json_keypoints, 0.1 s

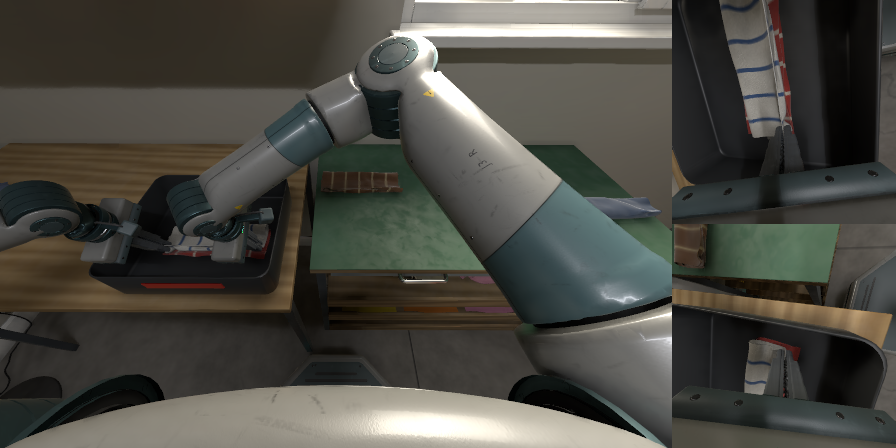R 447 214 48, 33 -1 -94, -94 0 -33, 3. L 446 460 47, 33 0 -94, -94 0 -33, 3. Base. Head 0 52. Camera 129 4 553, 61 0 -79, 0 -100 0
{"right": {"points": [406.8, 214.6, 161.2, 457.6, 213.7, 51.9, 435.9, 213.7, 44.3]}, "left": {"points": [405.7, 459.3, 160.1, 435.1, 459.6, 43.2, 456.5, 459.6, 50.8]}, "base": [0.0, 0.0, 0.000], "head": [0.001, 0.908]}

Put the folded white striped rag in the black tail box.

{"right": {"points": [403.0, 214.5, 154.5, 453.4, 213.5, 45.1, 434.6, 213.5, 38.3]}, "left": {"points": [402.6, 459.4, 153.5, 433.5, 459.6, 37.0, 453.6, 459.6, 44.3]}, "base": [-0.1, 0.0, 0.000], "head": [0.004, 0.907]}
